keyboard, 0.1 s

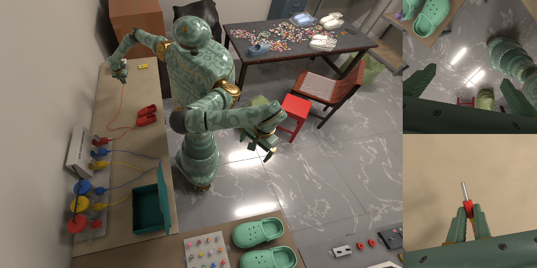R -630 1033 1228, 1 99 15, 100 -1 3, 13. L 213 637 367, 0 100 0, -66 0 75, 110. Base. Camera 1943, 1 82 57, 100 -1 0

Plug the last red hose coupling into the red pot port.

R> a5 r23 s15 q2 x13
